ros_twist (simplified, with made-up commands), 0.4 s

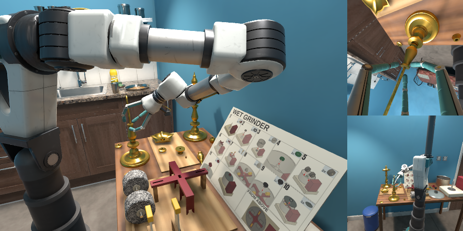R 362 -88 192, 6 77 -63, -100 10 2, 38, tips 0 -27 199, 21 12 198, -22 12 199. Base. Camera -297 -559 509, 87 34 -35, 34 -94 -5

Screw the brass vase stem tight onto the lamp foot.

twist: {linear: {x: 0.002, y: 0.001, z: 0.011}, angular: {x: -0.71, y: 0.06, z: 0.01}}
gripper: {position: 0.044}
thumb: {thumb_x: 0.000, thumb_y: -0.003, thumb_z: 0.003}
index: {index_x: 0.007, index_y: 0.006, index_z: 0.003}
middle: {middle_x: -0.006, middle_y: 0.006, middle_z: 0.002}
cmd_vel: {linear: {x: 0.000, y: 0.000}, angular: {z: 0.000}}
